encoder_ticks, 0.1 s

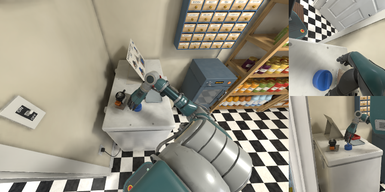R joints 5 46 3 112 77 -92 -85, 433 -268 108, 34 -9 -94, -15 98 -15, 96, tips 15 -9 124, 21 102 125, 4 103 125, -13 104 122, -28 102 104. Torso joints 784. Base. Head -40 50. Camera 111 -54 651, 49 -41 -77, -64 -77 0
2108,2571,2080,3327,2921,1001,1076,96,15,-9,124,21,102,125,4,103,125,-13,104,122,-28,102,104,784,0,0,2048,1593,2620

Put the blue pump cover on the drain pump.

2153,2572,2042,3277,2938,971,1060,96,15,-9,124,21,103,125,4,104,125,-12,104,122,-28,102,104,784,0,0,2048,1593,2620
